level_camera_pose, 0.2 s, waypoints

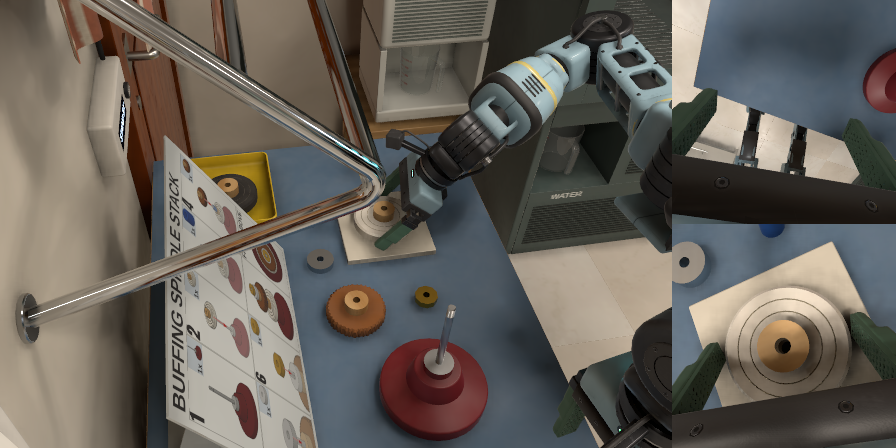R 93 799 787, -57 82 2, 3 -1 100, 110. L 239 552 226, 0 100 0, -34 0 94, 110. Base. Camera 828, 1 72 69, 100 -2 0
R523700447443582502503499600110 L560638306500600500466500594110 B500500500

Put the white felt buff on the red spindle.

R523700447443582502503499600094
